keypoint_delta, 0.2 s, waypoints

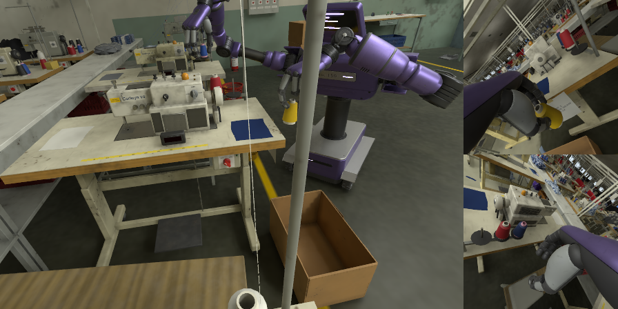R -186 248 1563, 5 100 7, -66 9 -75, 73, tips 26 32 218, 41 131 219, 11 132 219, -17 71 115, -37 68 104. L 261 435 1132, -21 97 -13, 93 23 27, 42, tips 26 -46 217, 41 -114 219, 11 -114 219, -17 -75 98, -39 -74 89. Camera 1270, -3 53 85, 100 6 0

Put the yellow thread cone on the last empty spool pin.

R500500500497500497503499504t499499500i500500500r500500500l501500500 L476460523480497499506502517t501486497i499507498m500506498r500500500l501501501
